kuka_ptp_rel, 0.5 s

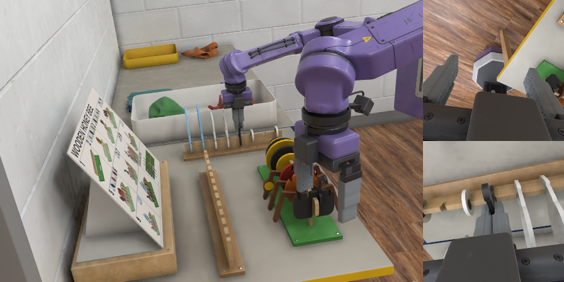R joints 115 105 57 97 -69 -99 -46, 354 -600 94, -1 -3 -100, 95 -32 0, 5. L joints 137 6 26 72 1 -84 48, 590 140 288, 0 0 -100, 0 -100 0, 94. Torso joints 713. Base. Camera 982 625 688, -36 -83 -42, -90 43 -10

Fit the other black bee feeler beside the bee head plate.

R: PTP_REL {A1 -0.45, A2 -0.81, A3 11.83, A4 9.40, A5 11.72, A6 -17.54, A7 17.29}
R: GRIP(0.5)
L: PTP_REL {A1 -0.09, A2 -0.03, A3 0.00, A4 -0.14, A5 0.03, A6 -0.07, A7 -0.01}
